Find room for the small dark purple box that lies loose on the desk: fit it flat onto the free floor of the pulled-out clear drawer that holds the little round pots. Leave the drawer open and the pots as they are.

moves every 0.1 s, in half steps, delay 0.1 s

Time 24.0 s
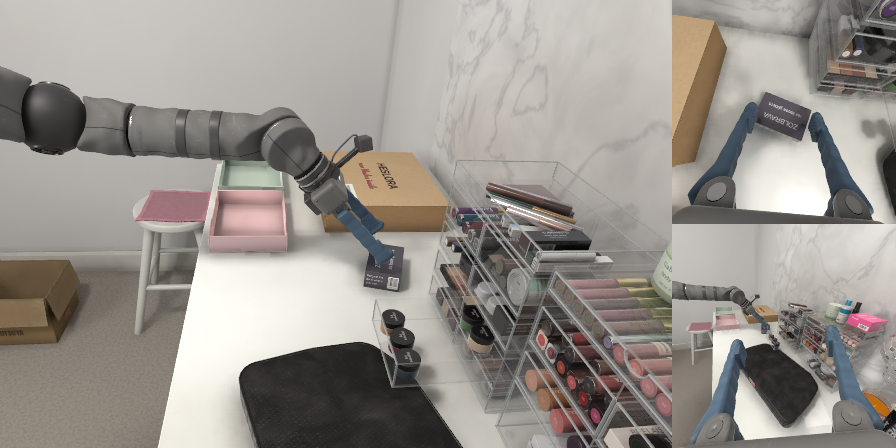C529 R503549278535507594590471469124e420549159 L528610432568574504505501400096e401558417

L482478504497528514517
L489486500499520510500
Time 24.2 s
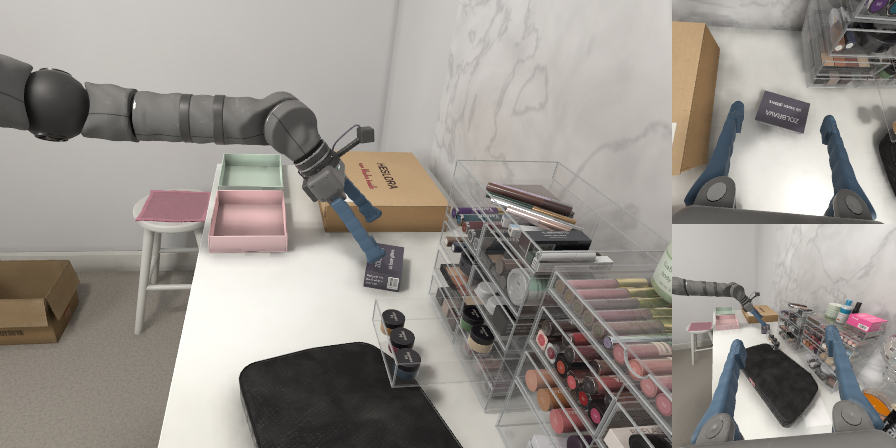C529 R503549278535507594590471469124e420549159 L526607433564577497495501400124e401553419

L493492502
hold
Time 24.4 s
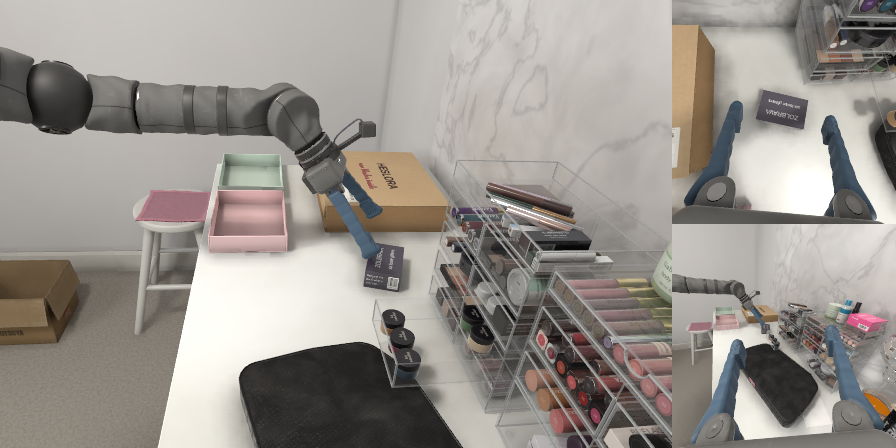C529 R503549278535507594590471469124e420549159 L525606433562578493489500401124e403551420

hold
hold
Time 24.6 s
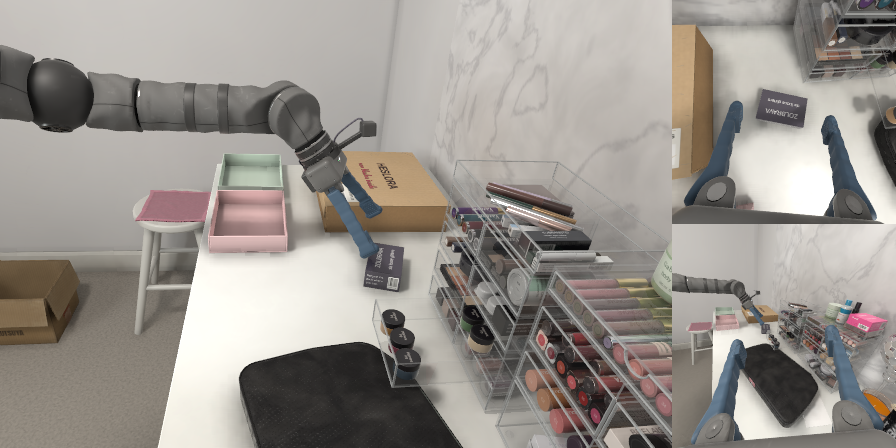C529 R503549278535507594590471469124e420549159 L525606433561579493488500401124e403550420

hold
L506518500500506500494
L515536501500510500492
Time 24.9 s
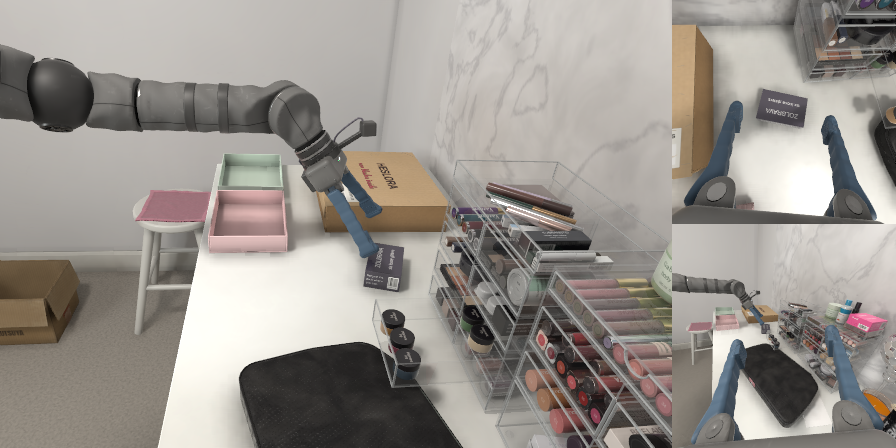C529 R503549278535507594590471469124e420549159 L525606433561579493488500401124e403550420

L522556499500510500500
L524562498
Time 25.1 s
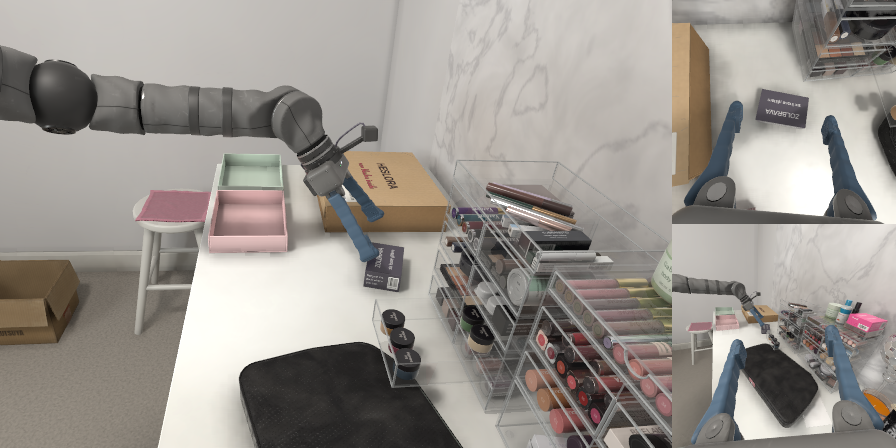C529 R503549278535507594590471469124e420549159 L526609433561579490484500401120e405550419

L518556498500502500500
L513542498
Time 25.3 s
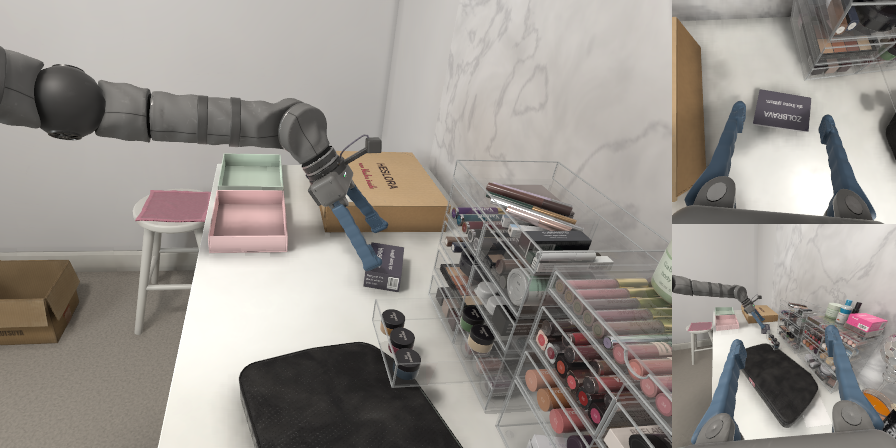C529 R503549278535507593590471468124e420549159 L528614433561579489483500402116e409551416

L508524501
L504512499
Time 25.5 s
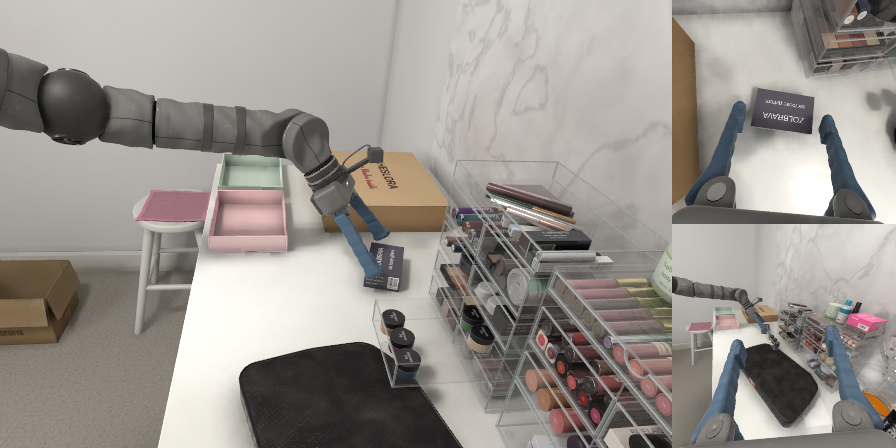C529 R503549278535507593590471469124e420549159 L529618433561579489482500402116e411551413

hold
L500502500500500500478
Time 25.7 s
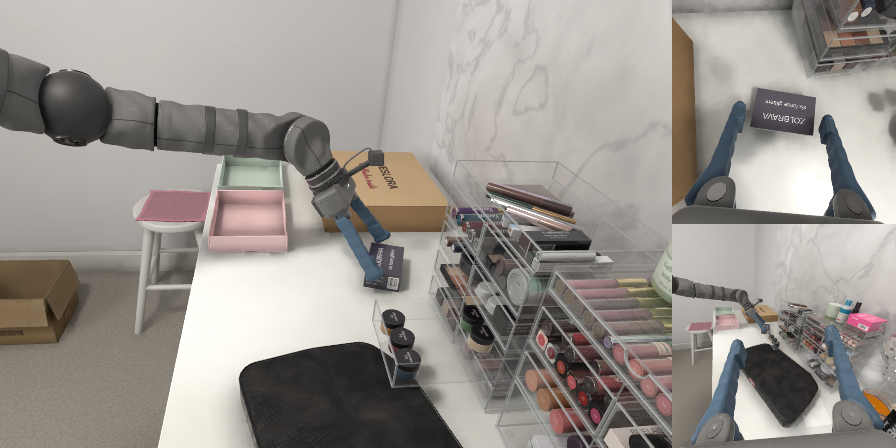C529 R503549278535507594590471469124e420549159 L529619433561579489483500402116e412551412

L500500500
hold
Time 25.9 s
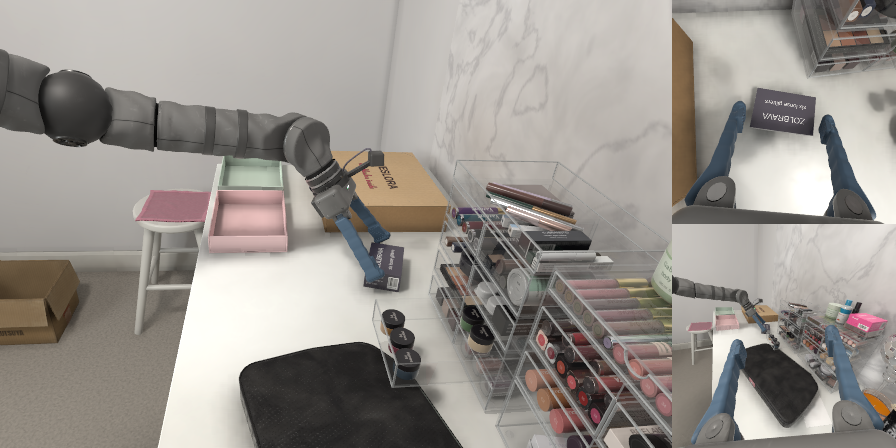C529 R503549278535507594590471469124e420549159 L529619433561579489483500402116e412552412

hold
hold
